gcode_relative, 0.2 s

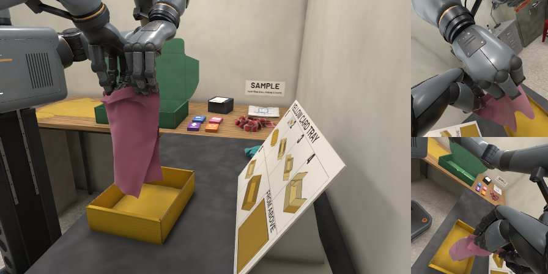R 562 -42 329, 0 -6 -100, -18 98 -6, 0, tips 16 39 123, 24 54 125, 6 55 125, -13 49 121. L 642 -27 336, 1 -6 -100, -20 98 -6, 0, tips 16 -37 125, 24 -53 126, 6 -52 126, -13 -47 121. Base. Camera 1047 -450 444, -48 80 -35, 85 52 1

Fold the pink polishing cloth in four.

T1 G91 G1 X5.6 Y-24.4 Z-0.9 A-1.1 B0.0 C1.0 S0.0
T2 G91 G1 X6.0 Y-23.9 Z-2.8 A-1.2 B0.0 C0.3 S0.0
